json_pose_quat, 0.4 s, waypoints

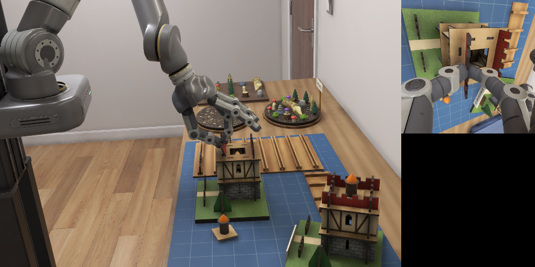R 501 -114 180, 43 -7 -90, 89 -14 44, 0, tips 0 -12 175, 30 95 176, 0 7 176, -30 95 176. Base. Camera 357 -1173 624, 8 92 -37, 99 -12 -8
{"arm": {"position": [0.501, -0.114, 0.180], "rotation": [0.170, 0.741, 0.634, 0.144], "gripper": 0.000, "thumb": [0.000, -0.012, 0.175], "index": [0.030, 0.095, 0.176], "middle": [0.000, 0.007, 0.176], "ring": [-0.030, 0.095, 0.176]}, "base": [0.000, 0.000, 0.000]}

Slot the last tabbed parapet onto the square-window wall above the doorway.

{"arm": {"position": [0.498, -0.113, 0.177], "rotation": [0.171, 0.741, 0.633, 0.143], "thumb": [0.000, 0.007, 0.166], "index": [0.030, 0.094, 0.176], "middle": [0.000, -0.020, 0.161], "ring": [-0.030, 0.095, 0.177]}}
